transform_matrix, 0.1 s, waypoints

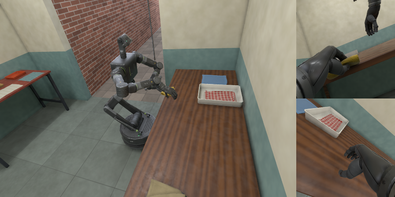R 541 -226 123, 10 10 -99, 99 0 11, 55, tips 15 12 124, 21 82 125, 4 82 126, -13 82 121, -27 84 110. L 416 -1 19, 78 -37 -51, -55 0 -83, 6, tips 15 -38 124, 20 -58 126, 5 -58 127, -13 -56 123, -28 -53 109. Base. Camera 818 -1388 986, -33 75 -58, 94 31 -13
right matrix: -0.014 0.994 0.105 0.541 0.994 0.003 0.105 -0.226 0.104 0.105 -0.989 0.123; gripper: 0.055; thumb: 0.015 0.012 0.124; index: 0.021 0.082 0.125; middle: 0.004 0.082 0.126; ring: -0.013 0.082 0.121; little: -0.027 0.084 0.110
left matrix: -0.305 -0.553 0.775 0.416 -0.930 -0.001 -0.367 -0.001 0.203 -0.833 -0.514 0.019; gripper: 0.006; thumb: 0.015 -0.038 0.124; index: 0.020 -0.058 0.126; middle: 0.005 -0.058 0.127; ring: -0.013 -0.056 0.123; little: -0.028 -0.053 0.109
base: 0.000 0.000 0.000

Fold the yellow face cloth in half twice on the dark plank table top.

right matrix: -0.014 0.994 0.104 0.542 0.994 0.003 0.105 -0.226 0.104 0.105 -0.989 0.122; gripper: 0.054; ring: -0.013 0.081 0.121; little: -0.027 0.083 0.110
left matrix: -0.227 -0.785 0.576 0.420 -0.928 -0.004 -0.371 0.000 0.294 -0.619 -0.728 0.027; gripper: 0.001; thumb: 0.020 -0.070 0.108; index: 0.020 -0.037 0.117; middle: 0.005 -0.044 0.120; ring: -0.012 -0.050 0.120; little: -0.027 -0.052 0.109
